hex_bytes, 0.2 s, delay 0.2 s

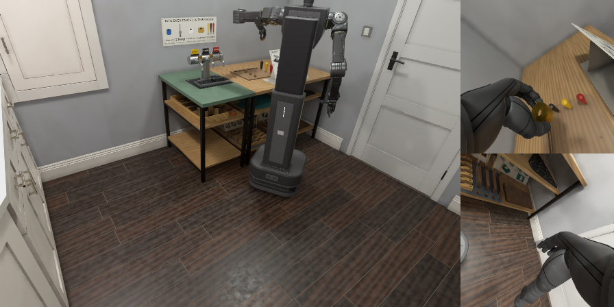R 825 855 1934, 14 98 -14, 26 10 96, 81, tips 13 -10 103, 18 89 104, 3 90 105, -11 90 102, -24 88 86. L 308 424 2550, 0 100 0, -55 0 -84, 29, tips 13 -18 104, 20 -60 105, 5 -60 105, -8 -36 47, -18 -35 43. Base. Camera 1515, 3 55 84, 100 -5 0

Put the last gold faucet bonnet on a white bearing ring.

8008008008008008000008008008008008008008008008008008008008008008008008087FD800800800D098008008008008008008008008008008008008008008007757E08C4
